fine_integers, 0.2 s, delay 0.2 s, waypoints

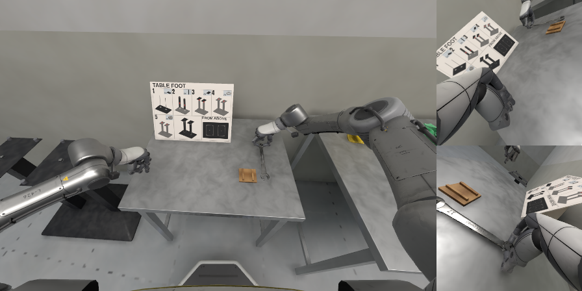R 708 -223 762, 0 5 -100, 7 100 5, 10, tips 17 31 122, 18 66 123, 7 48 68, -11 47 60. L 505 301 837, 0 0 -100, -82 57 0, 0, tips 22 -47 87, 19 -51 134, 6 -47 80, -11 -43 72. Base. Head 0 48. Camera 136 1 1403, 67 0 -75, 0 -100 0
70833,-22284,76224,1099,31387,737,977,1652,3113,12172,1843,6579,12283,685,4841,6781,-1069,4701,6013,50460,30061,83658,14518,-27841,40,0,2244,-4732,8672,1909,-5102,13434,637,-4679,8027,-1075,-4331,7183,0,0,0,14,8367

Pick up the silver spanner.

68837,-25287,83224,4759,30973,777,0,1742,4891,11557,2140,4896,11391,687,4821,6756,-1068,4708,6010,50387,29983,83719,14524,-27851,43,0,2224,-4767,8740,1833,-5086,13457,652,-4721,8110,-1087,-4264,7252,-1,-54,-2,-13,8356
